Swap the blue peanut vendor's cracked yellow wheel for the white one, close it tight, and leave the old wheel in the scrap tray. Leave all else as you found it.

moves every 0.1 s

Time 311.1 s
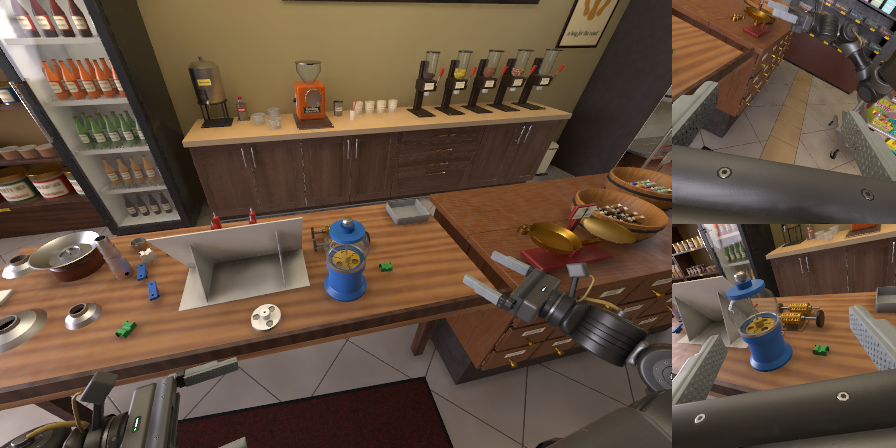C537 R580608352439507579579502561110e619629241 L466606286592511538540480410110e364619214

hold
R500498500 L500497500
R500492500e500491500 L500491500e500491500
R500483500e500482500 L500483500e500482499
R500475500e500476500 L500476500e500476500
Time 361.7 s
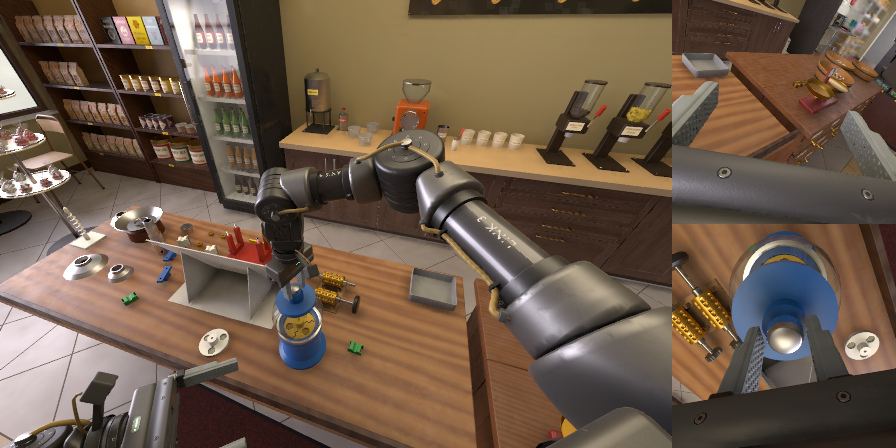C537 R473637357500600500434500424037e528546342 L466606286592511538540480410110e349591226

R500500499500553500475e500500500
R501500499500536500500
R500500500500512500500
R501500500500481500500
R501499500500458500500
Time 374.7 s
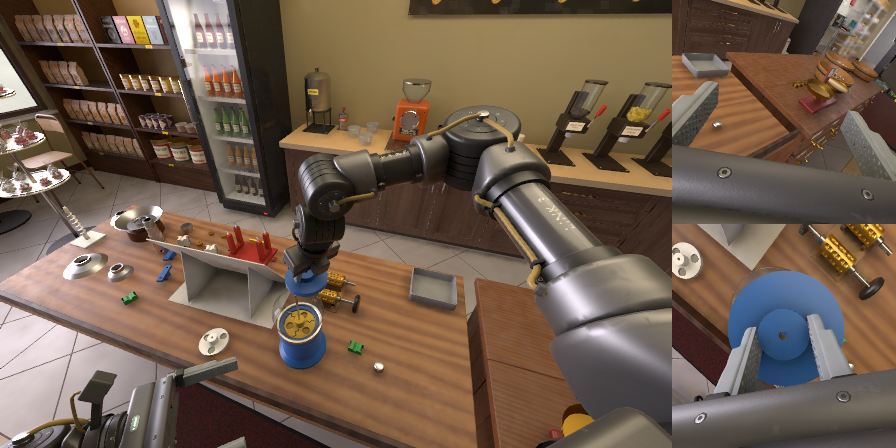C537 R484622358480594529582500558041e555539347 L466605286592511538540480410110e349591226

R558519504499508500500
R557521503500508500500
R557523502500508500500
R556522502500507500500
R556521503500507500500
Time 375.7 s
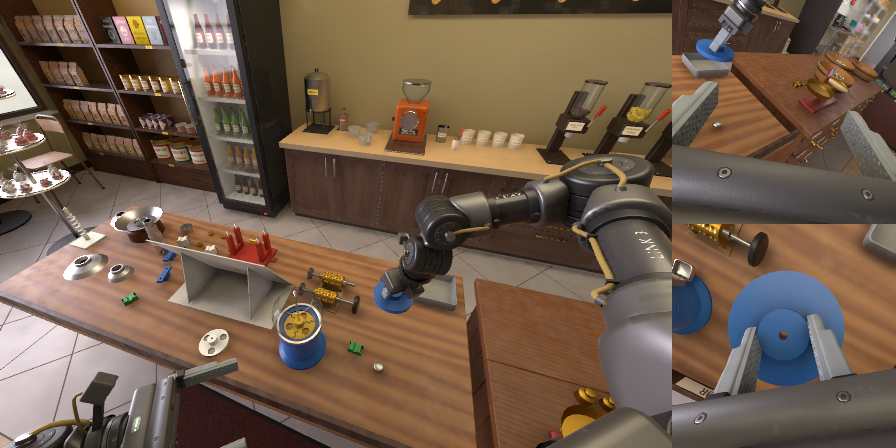C537 R540644361488594532594500534041e604554337 L466606286592511538540480410110e349591225

R554526502500507500500
R553530503500507500500
R549534503500508500500
R544538502501508500500
R538544501501508500500e517517484
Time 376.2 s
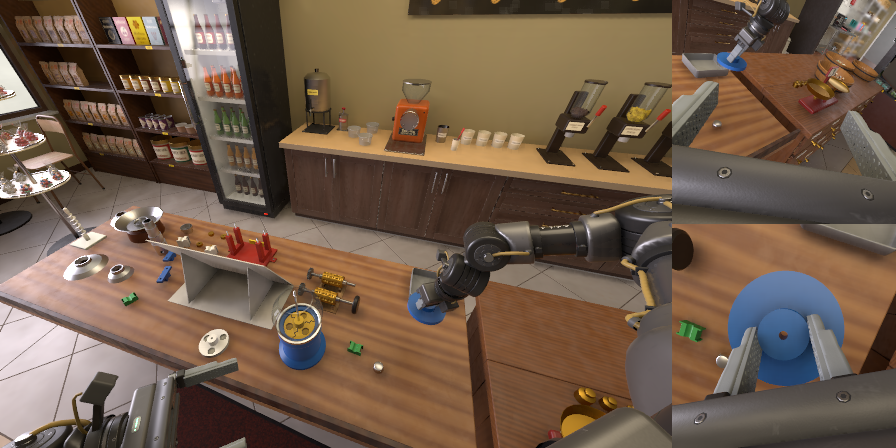C537 R565660362493594534598500521041e622564324 L465606286592511538540480410110e348591226

R532548501500508500500
R526552502500508500500
R520555501500507500500
R513554500501507500500
R506548500501506500500
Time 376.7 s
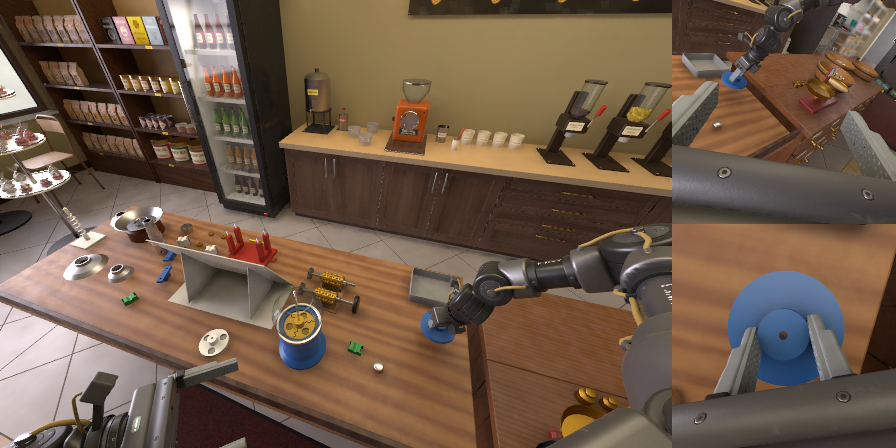C537 R578686363497594534600500508041e622576322 L466606286592511538540480410110e348591225

R502537499500504500500
R499525500500502500500e487514506
R498516499
R498512500
R500508499
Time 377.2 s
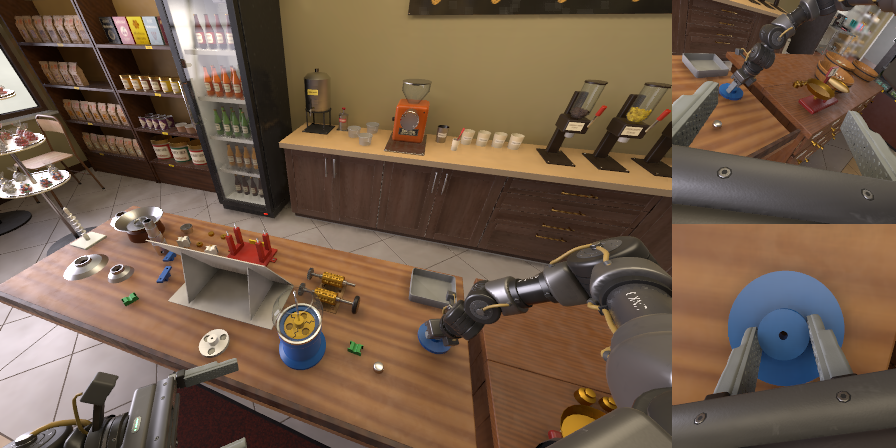C537 R579700363499594535600500504041e616584324 L466606286592511538540480410110e349591225

hold
hold
hold
R499500500500500500519
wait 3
R500500500
hold
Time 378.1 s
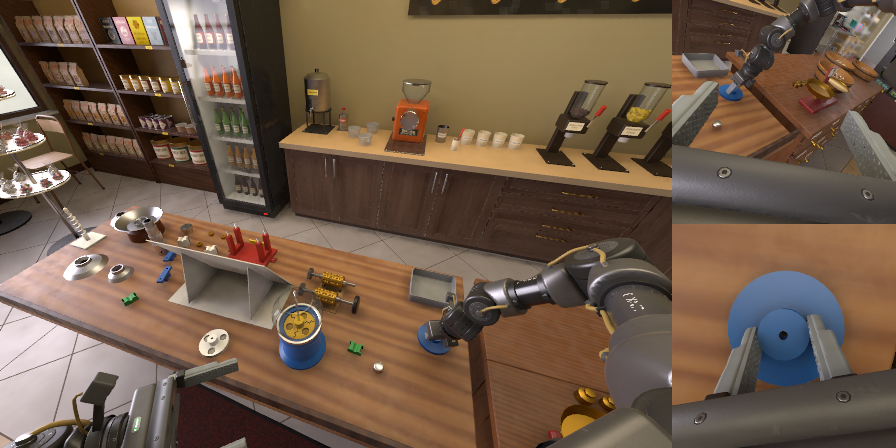C537 R579701363499594535600500504043e616584324 L466606286592511538540480410110e349591226

hold
hold
hold
hold
R500492500
R500478500
